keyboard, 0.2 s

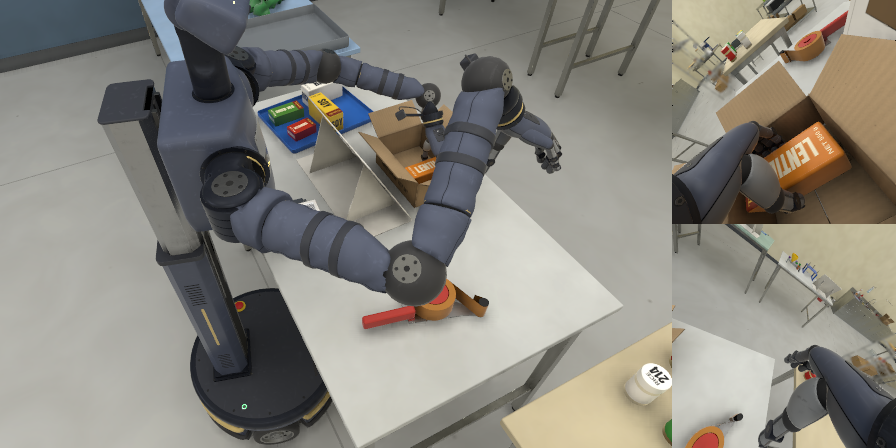R 318 579 660, 0 100 0, 98 0 18, 96, tips 15 -12 123, 21 106 124, 4 106 125, -13 107 122, -28 104 102. L 270 957 1070, -4 100 -2, -42 0 91, 62, tips 15 -2 124, 21 -80 126, 4 -78 125, -13 -80 121, -28 -92 108. Base. Camera 1024, -2 75 67, 100 3 0

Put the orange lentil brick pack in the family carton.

L> z6 thumb 0 -7 0 middle 0 -4 0 little 0 3 0
